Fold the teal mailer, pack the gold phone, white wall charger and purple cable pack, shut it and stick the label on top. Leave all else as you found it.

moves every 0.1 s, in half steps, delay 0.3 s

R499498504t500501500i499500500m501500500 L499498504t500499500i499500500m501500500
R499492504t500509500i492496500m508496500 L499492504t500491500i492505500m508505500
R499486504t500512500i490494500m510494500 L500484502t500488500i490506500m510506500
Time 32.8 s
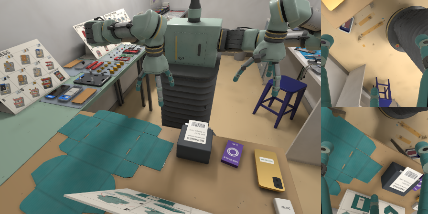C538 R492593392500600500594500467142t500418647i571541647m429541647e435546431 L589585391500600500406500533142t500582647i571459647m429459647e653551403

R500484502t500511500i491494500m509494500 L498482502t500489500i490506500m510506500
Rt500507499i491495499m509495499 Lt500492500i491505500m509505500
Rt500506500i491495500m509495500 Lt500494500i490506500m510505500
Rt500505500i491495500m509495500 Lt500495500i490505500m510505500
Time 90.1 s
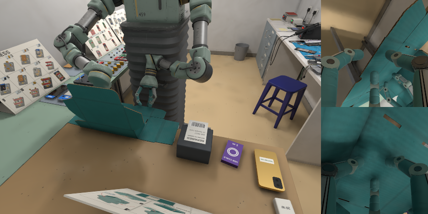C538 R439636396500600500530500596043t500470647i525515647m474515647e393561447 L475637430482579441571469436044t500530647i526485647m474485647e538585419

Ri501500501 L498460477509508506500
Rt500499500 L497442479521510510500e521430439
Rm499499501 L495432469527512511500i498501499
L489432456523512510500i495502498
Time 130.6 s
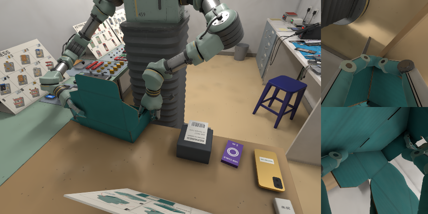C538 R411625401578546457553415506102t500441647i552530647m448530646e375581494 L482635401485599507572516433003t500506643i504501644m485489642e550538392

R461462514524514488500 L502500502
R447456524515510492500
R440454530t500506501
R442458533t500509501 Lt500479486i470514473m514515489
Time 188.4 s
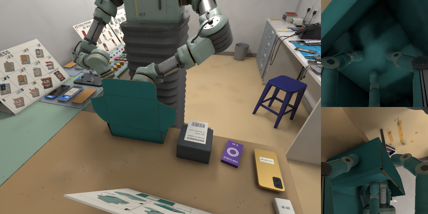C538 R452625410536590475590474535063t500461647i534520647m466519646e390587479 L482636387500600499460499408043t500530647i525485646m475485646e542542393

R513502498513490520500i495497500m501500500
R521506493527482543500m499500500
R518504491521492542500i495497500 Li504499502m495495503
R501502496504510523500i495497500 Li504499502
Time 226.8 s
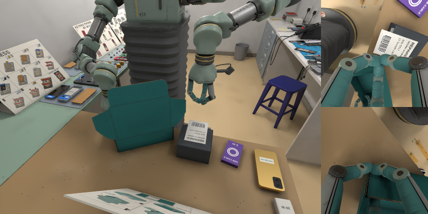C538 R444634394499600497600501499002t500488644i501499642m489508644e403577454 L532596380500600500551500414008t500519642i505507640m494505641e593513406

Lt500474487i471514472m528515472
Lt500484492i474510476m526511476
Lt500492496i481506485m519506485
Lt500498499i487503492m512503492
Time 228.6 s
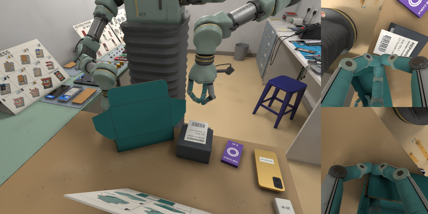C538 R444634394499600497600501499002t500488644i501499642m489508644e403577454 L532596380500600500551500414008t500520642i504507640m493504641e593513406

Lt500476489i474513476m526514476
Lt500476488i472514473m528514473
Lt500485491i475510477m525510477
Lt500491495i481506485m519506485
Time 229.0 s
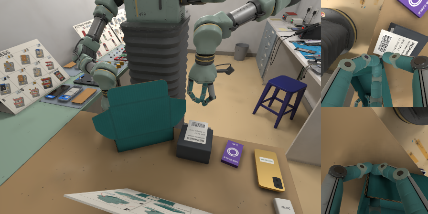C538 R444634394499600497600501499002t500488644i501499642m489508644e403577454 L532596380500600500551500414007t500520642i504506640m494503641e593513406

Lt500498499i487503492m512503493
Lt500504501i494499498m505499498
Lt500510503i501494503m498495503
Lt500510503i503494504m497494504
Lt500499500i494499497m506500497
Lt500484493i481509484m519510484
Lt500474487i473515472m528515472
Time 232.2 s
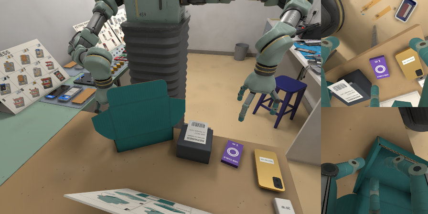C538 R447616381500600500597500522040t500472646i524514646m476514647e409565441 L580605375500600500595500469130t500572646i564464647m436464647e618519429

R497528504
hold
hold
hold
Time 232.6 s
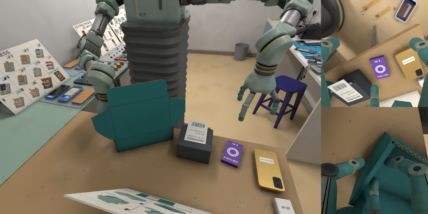C538 R448627378500600501597500526040t500472646i524514646m476514647e415569441 L580605375500600500595500469129t500572647i563464647m437464647e618519429

hold
hold
L497496504
R497496506 L498496502
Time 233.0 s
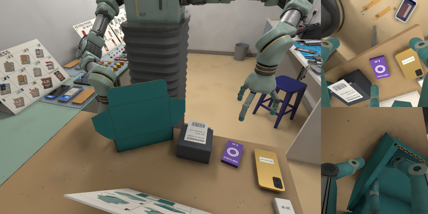C538 R448629378500600500597500526040t500472646i524514646m476514647e415569441 L580605375500600500595500469129t500572647i563464647m437464647e618519429

L498496502
R497496506
hold
R499496504
Ri499500500m501500500
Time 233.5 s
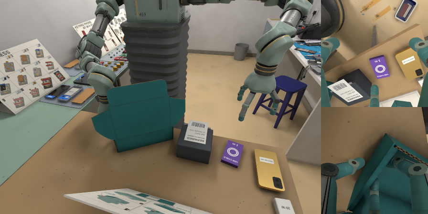C538 R447628378500600500597500526040t500472646i524514646m476514647e415569442 L580605375500600500595500469129t500572647i563464647m437464647e618519429

Rt500505500i496498500m504498500
Rm504498500
Rt500505500i496498500m504498500
Rt500505500i496498500m504498500
Rt500504500i496498500m504498500
Rt500505500i496497500m504498500
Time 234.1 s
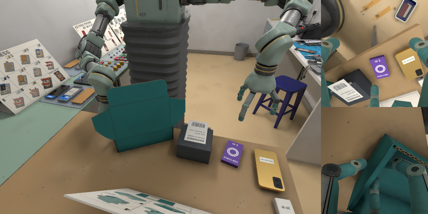C538 R447628379500600500597500526032t500477646i521512647m479512647e415569442 L580605375500600500595500469129t500572647i563464647m437464647e618519429

Rt500505500i496497500m504497500
Rt500505500i496497500m504497500
Rt500505500i495498500m505497500
Rt500499500i498499500m505497500
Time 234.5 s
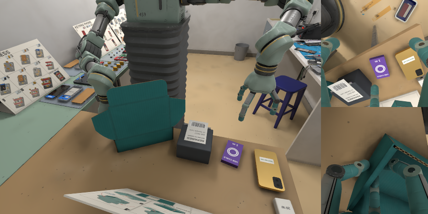C538 R447628379500600500597500526021t500482646i517510647m483510647e415569442 L580605375500600500595500469129t500572647i563464647m437464647e618519429

Ri500500499m506497499
Rt500499499m506496499
Ri501500500m506496499
Rm503497499
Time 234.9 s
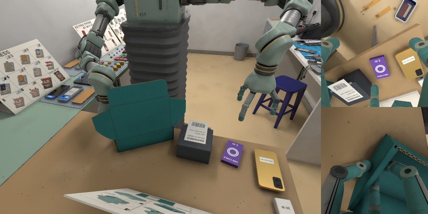C538 R447628379500600500597500526015t500484647i513508647m487508648e415569442 L580605375500600500595500469129t500572647i563464647m437464647e618519429

Rt500513494i486492492m514491490
Rt500524487i473484480m526484478
Rt500530481i469482473m532480469
Ri475483478m528480472
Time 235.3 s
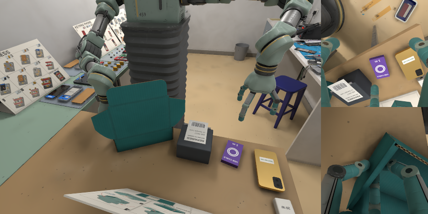C538 R447628379500600500597500526013t500482647i514508646m491506647e415569442 L580605375500600500595500469129t500572647i563464647m437464647e618519429

R497496504500504500500
R493496503500508500500i474483476m527479472
R487496504500516500500
R483496505498524500500
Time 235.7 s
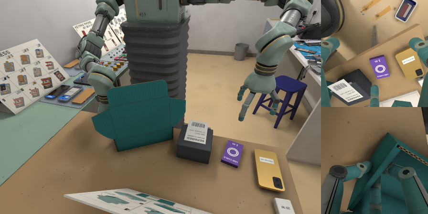C538 R447628379500600500597500526003t500486645i506506643m496505644e415569442 L580605375500600500595500469129t500572647i563464647m437464647e618519429

R481496505498528500500
R481496505500532500500
R481496503500534500500
R483496503500534500500
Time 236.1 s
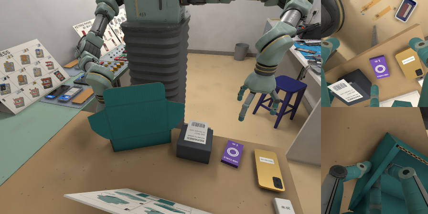C538 R445628379500600500599500514003t500486645i506506643m496506644e414569442 L580605375500600500595500469129t500572647i563464647m437464647e618519429

R485498504500534500500m526478473
R489498504500532500500
R491496505500530500500
R491496503500526500500e506504501
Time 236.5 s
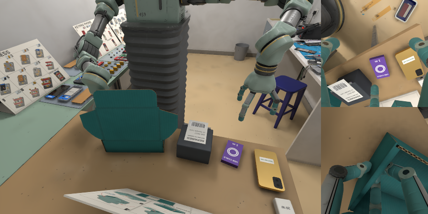C538 R442628379500600500600500492003t500486645i506506643m496506644e412570443 L580605375500600500595500469129t500572647i563464647m437464647e618519429

R493496503500520500500
R497498504500514500500
Rm526477473
hold
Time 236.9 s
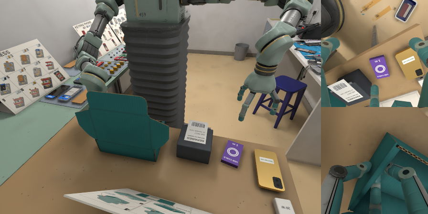C538 R440628379499600500597501475003t500486645i506506643m496505644e411570444 L580605375500600500595500469129t500572647i563464647m437464647e618519429

hold
R497496504t500520488i481487485m520483483
Rt500506497i494496496m506494496
Rt500499500i501500500m499500500
Rt500498500i502501500m498501500
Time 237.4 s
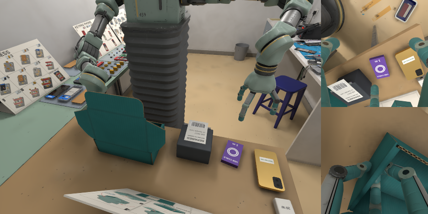C538 R440628379499600500595501469003t500486645i506506643m496505645e411571444 L580605375500600500595500469129t500572647i563464647m437464647e618519429

Rt500498500i502501500m498501500
Rt500497500i504502500m496502500
Rt500490500i511505502m484507500
Rt500490500i512505503m485506501
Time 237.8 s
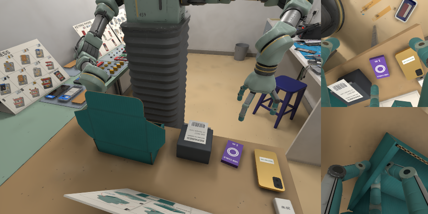C538 R440628379499600500595501469008t500483646i508507643m494507645e411571444 L580605375500600500595500469129t500572647i563464647m437464647e618519429

Rt500495500
Ri505502501
R500494502i503501501
R499480504
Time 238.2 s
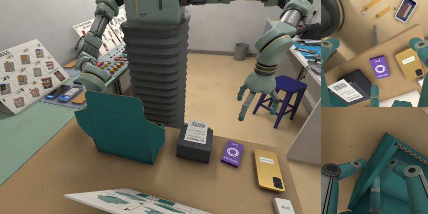C538 R440628379499600500595501469028t500474646i517511645m482512645e411570444 L580605375500600500595500469129t500572647i563464647m437464647e618519429

R499460504
R495428507
R484408520
R461416548500496500500
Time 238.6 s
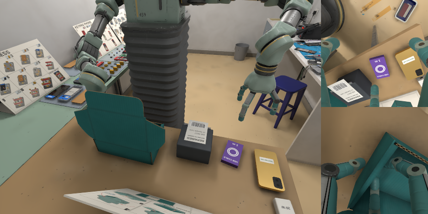C538 R440627379499600500595501469035t500474646i522513646m478513646e411570444 L580605375500600500595500469129t500572647i563464647m437464647e618519429

R436438576500490500500
R421456596500488498500
R418460602500488498500
R417462604502488498500e402478573
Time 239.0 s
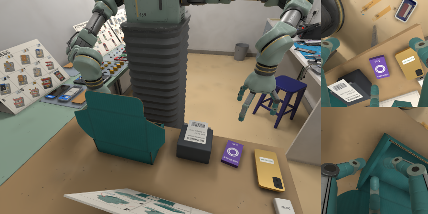C538 R437613382499600500595501470036t500474646i522513647m478513646e403565444 L580605375500600500595500469129t500572647i563464647m437464647e618519429

R420462602502488500500e410476576
R420464600502488500500e415472581 Le493494491
R420464598502490500500e420470586
R426466591502490498500
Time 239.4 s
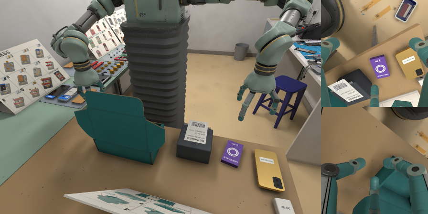C538 R422605401500600499597500478036t500474646i522513647m478513646e381561457 L580605375500600500595500469129t500572647i563464647m437464647e618519429

R438472579502492498500
R461484548502494500500
R484492522
hold
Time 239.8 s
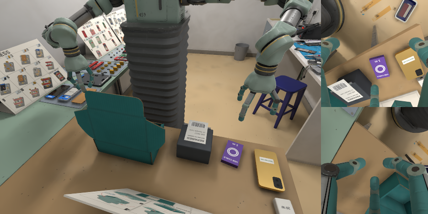C538 R407598419500600499599500484036t500474646i522513647m478513646e366556474 L580605375500600500595500469129t500572647i563464647m437464647e618518429

hold
hold
hold
hold
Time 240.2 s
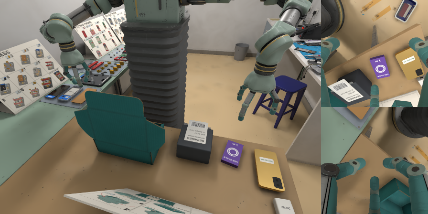C538 R403596425500600499599500487036t500474646i522513647m478513646e362553480 L580605375500600500595500469129t500572647i563464647m437464647e617518429

R499500504
hold
hold
hold
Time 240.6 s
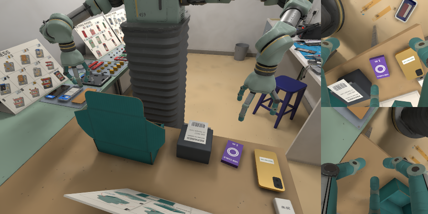C538 R403596424499600500599501487036t500474646i522513647m478513646e362553480 L580605375500600500595500469129t500572647i563464647m437464647e618518429

R500498502 B501500500
B507502500
B517506499
B527511499
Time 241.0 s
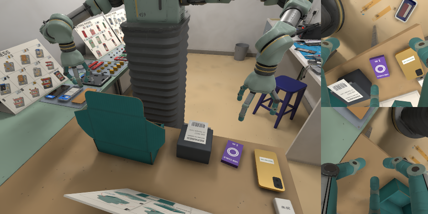C538 R403597424499600500599501487036t500474646i522513647m478513646e362553480 L580605375500600500595500469129t500572647i563464647m437464647e617518429

B536514499
B543516499
B546517499
B546517499
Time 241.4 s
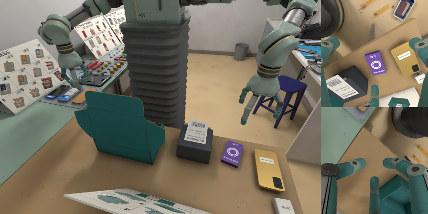C538 R403596417500600499599500487036t500474646i522513647m478513646e362553473 L580604367500600499595500469129t500572647i563464647m437464647e617518421

B543516499
B537514499
L498492510 B529511499
B519507500
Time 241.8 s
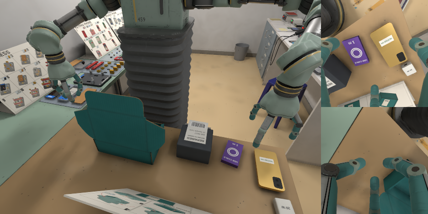C538 R404597394499600500599501487036t500474646i522513647m478513646e363553452 L581605344500600500595500469129t500572647i563464647m437464647e618518400

hold
hold
hold
hold
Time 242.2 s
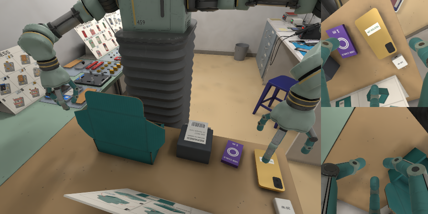C538 R405597382499600500599501486036t500474646i522513647m478513646e363553440 L582605332500600500595500469129t500572647i563464647m437464647e620518387

hold
hold
hold
hold
